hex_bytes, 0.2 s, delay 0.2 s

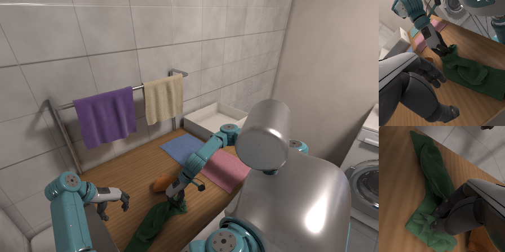R -62 734 547, 10 99 2, -97 10 -21, 0, tips 15 36 126, 23 50 126, 4 50 126. L -276 619 425, 0 100 -1, -78 -1 -62, 50, tips 15 -14 124, 21 -79 126, 4 -79 125. Base. Camera 762, -1 51 86, 100 1 0

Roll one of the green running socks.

7FB8377F77857F87FEACB7F87298087FE8E08057FF8997FE80080080080080080079A800800800800800800800800800800800800
